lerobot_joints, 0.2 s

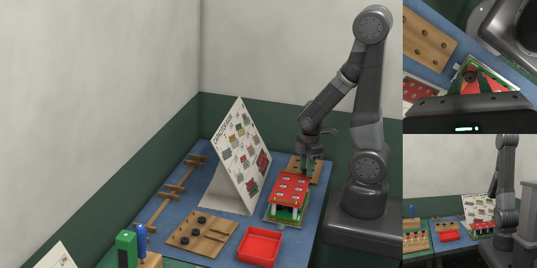R joints 6 14 133 0 32 135, 264 -87 879, 0 0 -100, -63 77 0, 35. Torso joints 424. Base. Camera 108 1512 1766, 29 -85 -43, -94 -33 2
{"j1.pos": 6.0, "j2.pos": 14.5, "j3.pos": 132.9, "j4.pos": -0.2, "j5.pos": 32.4, "j6.pos": 134.8, "grip.pos": 32, "t1.pos": 423.8, "forward.pos": 0.0, "left.pos": 0.0, "turn_left.pos": 0.0}

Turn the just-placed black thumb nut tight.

{"j1.pos": 6.2, "j2.pos": 14.5, "j3.pos": 132.9, "j4.pos": 0.0, "j5.pos": 32.4, "j6.pos": 107.5, "grip.pos": 32, "t1.pos": 423.8, "forward.pos": 0.1, "left.pos": 0.1, "turn_left.pos": 0.0}
